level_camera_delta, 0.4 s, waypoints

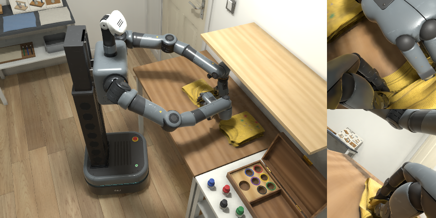R 262 1262 1275, -30 79 54, -38 -62 69, 0, tips 15 40 123, 24 54 125, 6 57 124, -13 56 122. L 360 1259 1333, -25 85 46, -45 -52 72, 0, tips 16 -39 123, 24 -55 125, 6 -56 124, -14 -58 122. Base. Camera 1300, 2 72 69, 100 -3 0

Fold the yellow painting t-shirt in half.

R501498499500500500525t502486501i501514500m500511500r499510499 L501498499500500500525t501513501i501488500m500489500r499492499 B500500500
